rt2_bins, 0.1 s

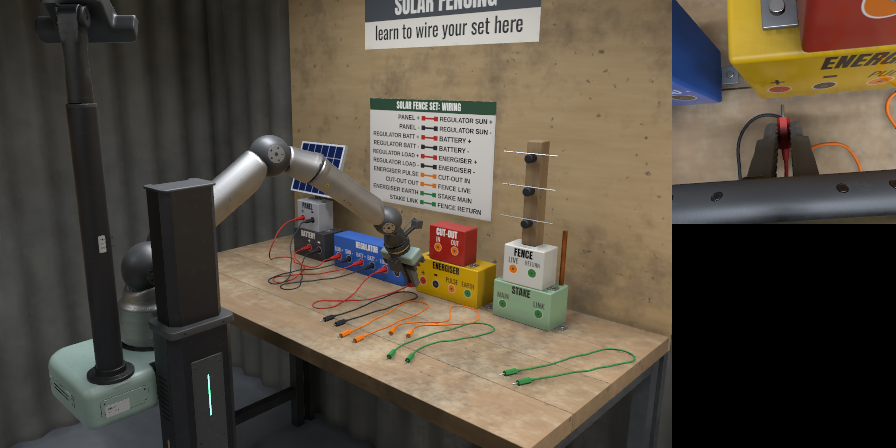R -125 -702 51, 1 -49 -87, -100 0 0, 12. Base. Camera -1193 587 630, 71 -66 -24, -68 -73 -1

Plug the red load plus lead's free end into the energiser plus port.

0 128 128 128 128 128 128 255 128 128 128
